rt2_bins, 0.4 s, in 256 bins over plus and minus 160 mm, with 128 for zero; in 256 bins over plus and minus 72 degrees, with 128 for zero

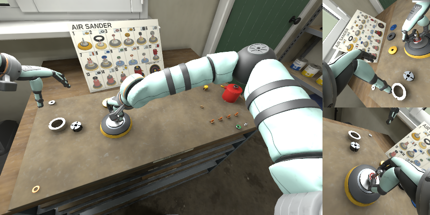R 536 -10 64, -7 14 -99, 91 42 0, 10, tips 14 24 91, 14 55 92, 5 37 62. L 599 150 165, 0 0 -100, -77 64 0, 81, tips 13 10 103, 18 -89 104, 3 -90 105. Base. Head -21 36. Camera 194 -31 478, 61 -29 -74, -35 -93 8

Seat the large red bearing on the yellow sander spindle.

0 128 129 121 128 128 128 226 128 128 128 128 128 128 128 128 128 128 128 128 128 128 128 0 128 128 128 128 128 128 128 128 128 128 128 128 128 128
